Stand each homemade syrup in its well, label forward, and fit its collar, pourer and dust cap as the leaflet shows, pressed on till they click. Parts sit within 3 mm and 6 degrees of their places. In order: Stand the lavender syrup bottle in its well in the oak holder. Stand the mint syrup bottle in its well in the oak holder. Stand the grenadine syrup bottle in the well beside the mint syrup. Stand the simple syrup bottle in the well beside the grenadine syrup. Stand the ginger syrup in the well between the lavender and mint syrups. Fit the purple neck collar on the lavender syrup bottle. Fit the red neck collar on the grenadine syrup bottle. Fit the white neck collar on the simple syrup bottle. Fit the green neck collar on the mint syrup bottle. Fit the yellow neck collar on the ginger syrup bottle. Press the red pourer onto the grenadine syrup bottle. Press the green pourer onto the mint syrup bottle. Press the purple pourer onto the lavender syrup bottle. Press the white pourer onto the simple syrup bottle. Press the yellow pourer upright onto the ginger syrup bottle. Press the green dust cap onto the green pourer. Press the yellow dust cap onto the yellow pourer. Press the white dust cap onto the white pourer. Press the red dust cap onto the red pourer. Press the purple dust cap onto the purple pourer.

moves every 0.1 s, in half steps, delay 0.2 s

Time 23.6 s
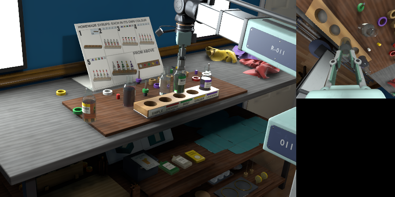C522 R536598580500600500503500600024e548543558

R502526499
R500532500
R500532500
R500530500
R500524500
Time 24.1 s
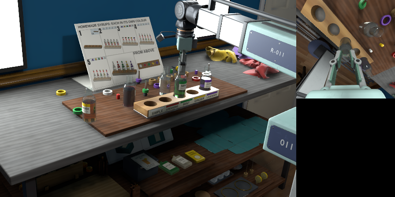C522 R536604580500600500503500600024e549548558

R500518500
R500514500
hold
hold
hold
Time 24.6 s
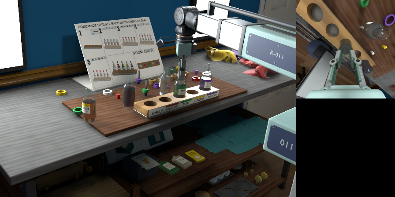C522 R536608580500600500503500600024e549552558

R500504500500500500520
hold
hold
hold
hold
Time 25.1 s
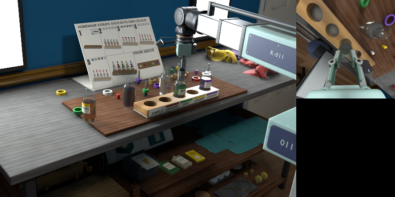C522 R536609580500600500503500600038e549552558

hold
R500490500
R500476500
R489452497
R467432491500498500500
R431428484
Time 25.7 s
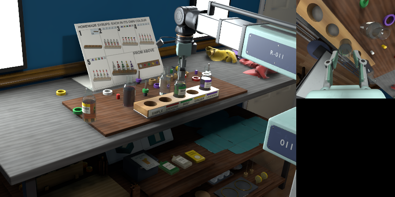C522 R536608580500600500503500600045e549552558

R391444475500496500500
R359468468
R340490463500496500500
R337504462500496500500
R343512463500496500500
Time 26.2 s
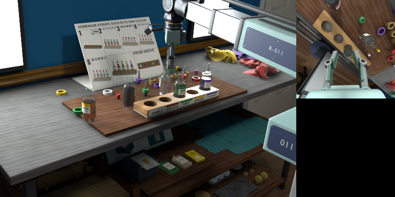C522 R522596576500600500501500600045e536542556

R365518469
R397522476
R433524483498498501500
R462522490
R481516495
